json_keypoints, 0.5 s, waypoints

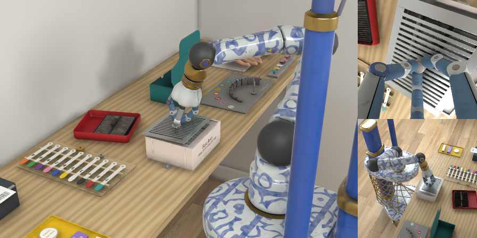R 439 -87 105, 39 -3 -92, -92 7 -39, 10, tips 0 -7 142, 14 7 146, -14 8 145. Base. Camera -359 961 815, 53 -70 -47, -80 -59 -2
{"arm": {"points": [392.7, -83.1, 216.0, 452.7, -88.1, 111.1, 425.1, -85.9, 99.6], "thumb": [0.0, -7.1, 142.2], "index": [14.0, 7.3, 145.6], "middle": [-14.0, 7.7, 145.5]}, "base": [0.0, 0.0, 0.000]}

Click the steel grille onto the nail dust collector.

{"arm": {"points": [368.5, -93.5, 210.2, 452.0, -95.2, 118.0, 393.8, -89.9, 88.4], "thumb": [0.0, 18.9, 123.2], "index": [-33.0, -15.7, 86.6], "middle": [33.0, -15.3, 87.5]}, "base": [-0.1, 0.1, 0.000]}
